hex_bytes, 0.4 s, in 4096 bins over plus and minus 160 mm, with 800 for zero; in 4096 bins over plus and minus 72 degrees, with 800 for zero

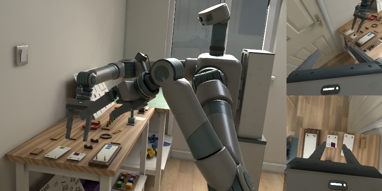R -257 484 1254, -8 94 -34, -97 1 23, 70. L -109 261 882, -70 59 40, 59 15 79, 128. Base. Camera 1349, 1 22 98, 100 -7 0

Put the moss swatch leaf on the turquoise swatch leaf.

842AF39857F1805821733800800800800800800000800800800
